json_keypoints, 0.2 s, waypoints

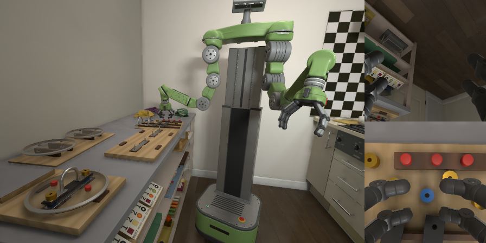R 83 -561 60, -40 -20 -89, -45 89 1, 29, tips 18 -23 131, 18 23 130, -18 23 131, -18 -23 130. L 518 331 198, 31 -14 -94, 39 92 0, 96, tips 18 56 147, 18 -56 147, -18 -56 147, -18 56 147. Base. Camera 1255 269 344, -85 -49 -22, -50 86 3
{"right": {"points": [131.0, -537.5, 167.7, 94.0, -583.1, 60.2, 71.6, -539.2, 60.6], "thumb": [18.4, -22.6, 130.8], "index": [18.4, 22.8, 130.3], "middle": [-18.4, 22.8, 130.7], "ring": [-18.4, -22.8, 130.3]}, "left": {"points": [481.0, 347.4, 310.9, 541.1, 384.4, 197.9, 495.9, 278.0, 198.2], "thumb": [18.4, 55.6, 146.5], "index": [18.4, -56.0, 147.1], "middle": [-18.4, -56.0, 147.1], "ring": [-18.4, 56.1, 147.1]}, "base": [0.0, 0.0, 0.000]}

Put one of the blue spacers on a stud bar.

{"right": {"points": [121.3, -538.1, 165.7, 82.0, -585.3, 59.7, 59.3, -541.3, 60.1], "index": [18.4, 22.7, 130.6], "middle": [-18.4, 23.2, 130.5], "ring": [-18.4, -23.1, 130.4]}, "left": {"points": [481.1, 347.5, 310.8, 541.4, 384.9, 197.8, 495.8, 277.6, 198.2], "thumb": [18.4, 55.7, 146.8], "index": [18.4, -56.9, 147.0], "middle": [-18.4, -56.9, 147.0], "ring": [-18.4, 56.9, 147.0]}}
